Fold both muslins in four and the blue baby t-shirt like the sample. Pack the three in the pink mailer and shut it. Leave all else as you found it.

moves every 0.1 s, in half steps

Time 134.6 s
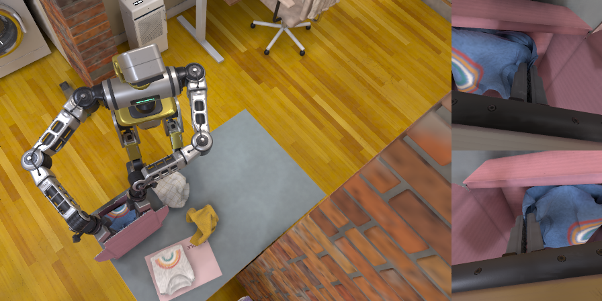C565 R421871320546589496439534571004e348820376 L441871337497589454561465429003e502819403

R519526477493500495500 L521526477493500495500
R517530481493500495500 L515530480493500495500
R514530484493500495500 L514528484493500495500
R509518491 L507518493
L504506497
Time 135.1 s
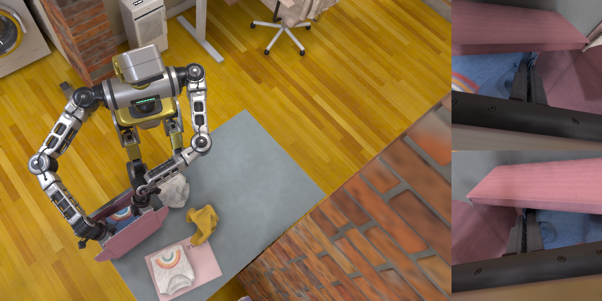C565 R425878315549587492440540569004e352824375 L445878332500586450559459431003e501822404

hold
hold
hold
R498506498 L494506503
R496512499500500498510 L491512505500500498510
R498510498497500496505 L492512503498500498506
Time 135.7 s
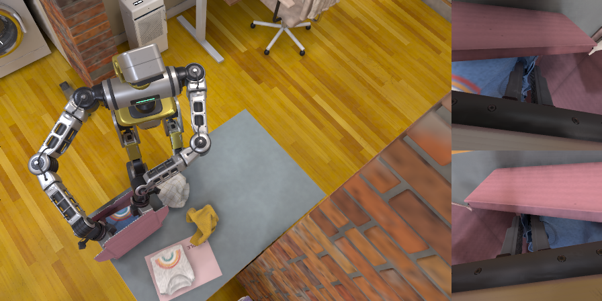C565 R425880315550586492441541569014e352824375 L444880332501586450559459431012e500823404

R500504498 L498504500497500496500
R502502498495500497507 L504500497495500497507
R503502495495500497514 L505500495495500497514e500492498
R501502496495500497500 L505502495495500497500
R502498498495500497500 L503500495495500497500
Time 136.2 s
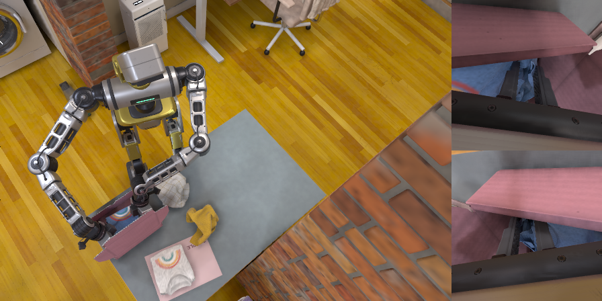C565 R425880314553584488442546567022e351825376 L444880332503584446558454432022e500822403

R500492498495500497500 L504492497497500496500
R500482498497500496500 L504482499497500496500
R498472498497500496500 L504470501495500497500
R496462499496500499503 L505462503495500497503
R490456498498502502500 L503458510504498499500
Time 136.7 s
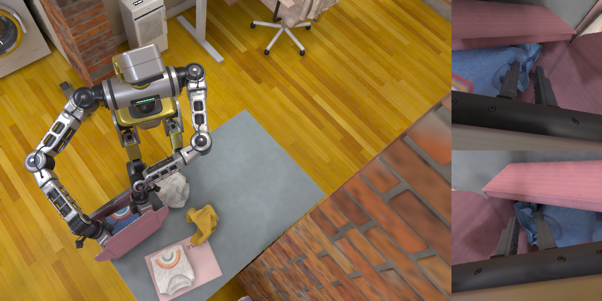C565 R424873313554583485443549566025e349824377 L445873332506582444556451434022e501819403

R480454501503502508500e491470497 L503456520510498501505
R466454505506504511500 L505452534512496502500
R454448507504504512505 L505448548512496502508
R445442508504502512500 L503442558512496502500
R441444509504502512500 L503444560510498502500e525462502
